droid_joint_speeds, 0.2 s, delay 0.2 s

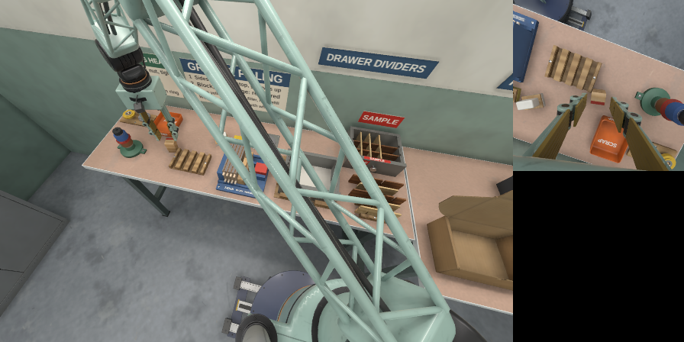R joints -56 51 86 0 44 43, 530 728 104, -1 -1 -100, -22 98 -1, 59. Torso joints 146. Camera 47 226 761, 51 12 -85, 23 -97 0

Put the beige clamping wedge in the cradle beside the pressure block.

[0.00, 0.08, 0.06, -0.01, -0.16, 0.01, 0.66, 0.000]
